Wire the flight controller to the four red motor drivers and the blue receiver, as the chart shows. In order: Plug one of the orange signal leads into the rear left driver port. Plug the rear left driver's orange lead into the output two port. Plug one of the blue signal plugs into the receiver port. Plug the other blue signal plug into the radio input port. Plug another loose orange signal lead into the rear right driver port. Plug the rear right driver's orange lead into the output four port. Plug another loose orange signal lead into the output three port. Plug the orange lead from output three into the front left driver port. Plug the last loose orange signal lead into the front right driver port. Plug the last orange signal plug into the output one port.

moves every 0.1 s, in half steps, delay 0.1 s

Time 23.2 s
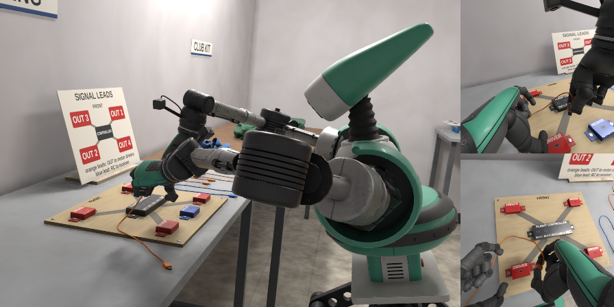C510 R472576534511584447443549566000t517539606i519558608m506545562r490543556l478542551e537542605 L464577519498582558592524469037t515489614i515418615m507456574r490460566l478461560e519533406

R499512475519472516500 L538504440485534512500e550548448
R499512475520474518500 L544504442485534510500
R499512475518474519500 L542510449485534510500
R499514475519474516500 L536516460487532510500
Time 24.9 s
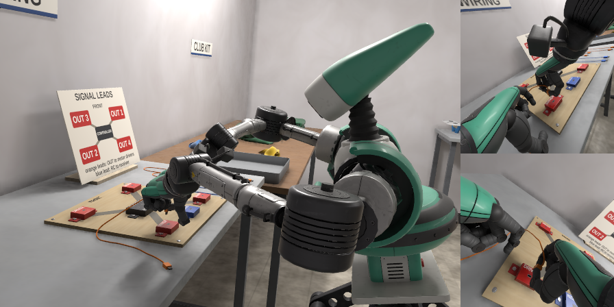C510 R471589525493599492403495525000t519539606i518558608m506545562r490543556l478542551e534540600 L476582501507591542568526432037t515489614i515418615m507456574r490460566l478461560e534547391

Lt504484502i505507504
Lt505468500
Lt504468498i502507503
Lt504468494i501505503
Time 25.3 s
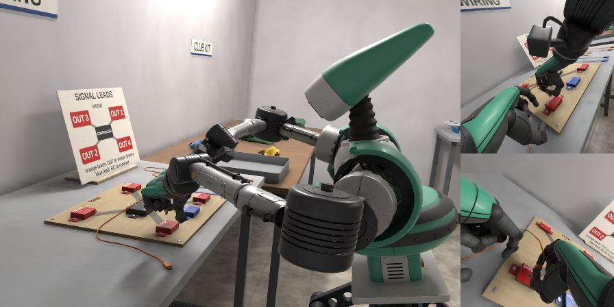C510 R471589525493599491403495525000t519539606i518558608m506545562r490543556l478542551e534540600 L476582501507591542568526432013t519468616i520424618m507456574r490460566l478461560e534547391

Lt504469489i500502502
Lt503470486i500499503
Lt503475484i500496503
Lt503482483i500496502
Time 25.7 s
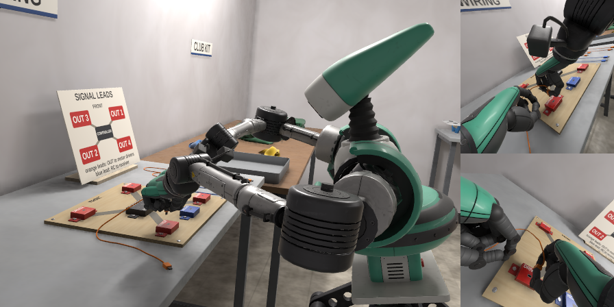C510 R471589525493599491403495525000t519539606i518558608m506545562r490543556l478542551e534540600 L476582501507591542568526432000t523431604i520425622m507456574r490460566l478461560e534547391

Lt503488485i500495502m500501501
Li500496502
Li500497502
Li500497501
